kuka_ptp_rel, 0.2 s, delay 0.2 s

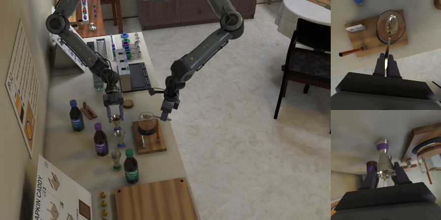R joints 38 31 -103 87 21 -38 67, 465 -58 78, 68 30 -67, -40 92 0, 47. L joints 57 39 -94 85 -52 -11 -143, 440 171 107, 0 -26 -96, -100 1 0, 11. Torso joints 757. Base. Camera 1778 505 1251, -76 -19 -62, -22 98 -3

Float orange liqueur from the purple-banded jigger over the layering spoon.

R: PTP_REL {A1 1.20, A2 1.23, A3 0.74, A4 2.82, A5 -2.64, A6 -0.88, A7 -0.64}
R: GRIP(30.2)
L: GRIP(0.0)
